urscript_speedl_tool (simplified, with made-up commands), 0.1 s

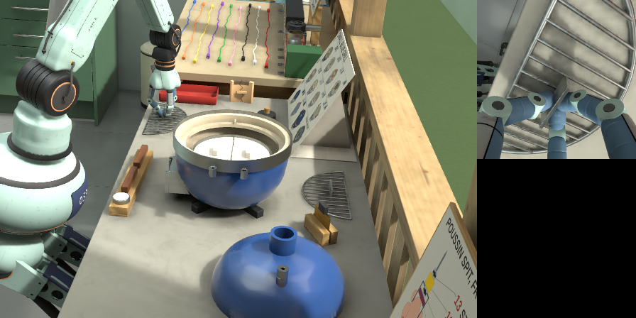R -179 879 1996, 0 100 0, 100 0 -6, 0, tips 0 -11 145, 5 4 143, -6 4 143. Base. Camera 901, 3 46 89, 100 -6 0

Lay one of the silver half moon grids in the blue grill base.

speedl(in_tool([0.002, -0.010, -0.090, 0.00, 0.00, 0.00]), a=5)
rq_move(238)
set_thumb([0.000, 0.000, 0.000])
set_index([-0.011, 0.000, 0.000])
set_middle([0.001, 0.000, -0.010])
set_base([0.000, 0.000, 0.00])
